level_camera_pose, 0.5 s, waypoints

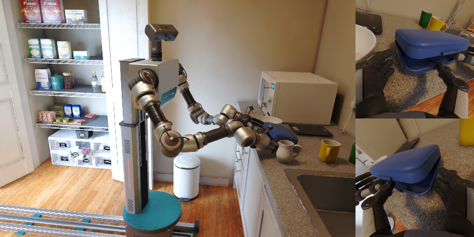R 504 529 1212, 80 29 53, 42 36 -83, 90, tips 0 -54 146, 23 57 147, 0 54 147, -23 54 147. L 505 532 1376, 80 31 -51, -48 -17 -86, 94, tips 0 56 145, 23 -55 147, 0 -56 147, -23 -55 147. Base. Camera 1493, 0 32 95, 100 -1 0
R626632553580529553542536417090t500500500i500500500m500500500r500500500 L626633594580531449452483414094t500500500i500500500m500500500r500500500 B500500500

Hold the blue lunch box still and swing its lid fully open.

R626632553580529553542536417098t500494499i500498500m500501500r500501500 L628633594583531454457483411095t500501500i500499500
